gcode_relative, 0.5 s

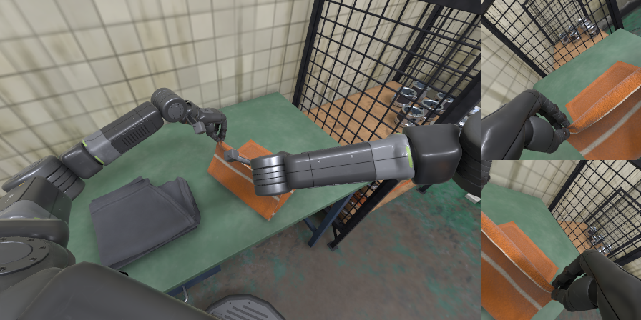R 436 48 992, 14 -3 -99, 98 -17 14, 0, tips 16 39 125, 22 53 126, 5 51 124, -12 47 121, -28 49 109. L 537 278 991, 12 -6 -99, -86 49 -13, 0, tips 16 -40 124, 22 -54 126, 5 -55 127, -13 -47 122, -28 -49 109. Base. Head 20 49. Camera 66 30 1480, 62 22 -75, 34 -94 0

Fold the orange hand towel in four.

T1 G91 G1 X30.8 Y-10.7 Z-31.3 A0.0 B0.0 C0.0 S0.5
T2 G91 G1 X30.9 Y-10.6 Z-30.8
